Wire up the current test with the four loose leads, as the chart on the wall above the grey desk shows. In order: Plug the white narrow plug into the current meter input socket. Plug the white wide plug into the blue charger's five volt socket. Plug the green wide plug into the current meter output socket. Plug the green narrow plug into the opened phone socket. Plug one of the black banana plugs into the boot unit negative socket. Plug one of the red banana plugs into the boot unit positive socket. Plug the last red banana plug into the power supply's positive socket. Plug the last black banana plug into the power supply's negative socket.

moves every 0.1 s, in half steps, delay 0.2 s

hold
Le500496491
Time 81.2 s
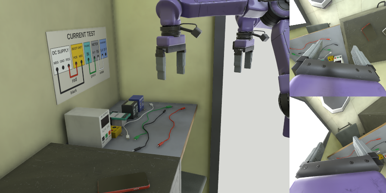C517 R607557523500600500430500428094e678515566 L521546459500600500430500428094e605496457

Le500488475
Le499484464
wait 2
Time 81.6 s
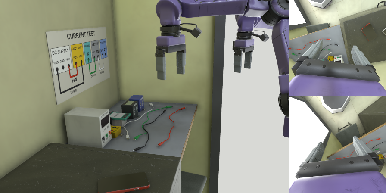C517 R607557523500600500430500428094e678515567 L521546459500600500430500428094e605495453

hold
hold
B500500501
B500500506
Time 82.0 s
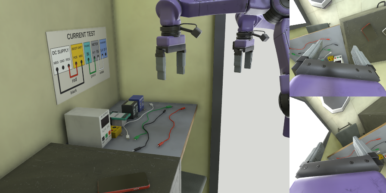C517 R607557523500600500430500428094e678515567 L521546459500600500430500428094e605494452

B500500514
B500500524
L500500496 B500500533
R498500496 B500500541
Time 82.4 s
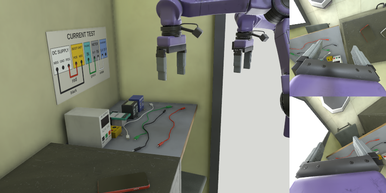C517 R606557522500600500432500426094e676515567 L522546455500600500432500426094e605494451

B500500549
B500500556
L499500498 B500500562
B500500568
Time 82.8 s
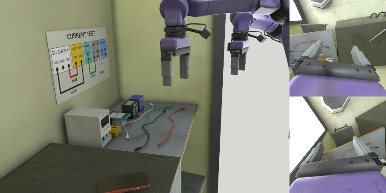C517 R598557513500600500442500418094e663515567 L523546436500600500442500418094e607494443

L499500498 B500500573
L502500498 B500500577
B500500580
B500500582
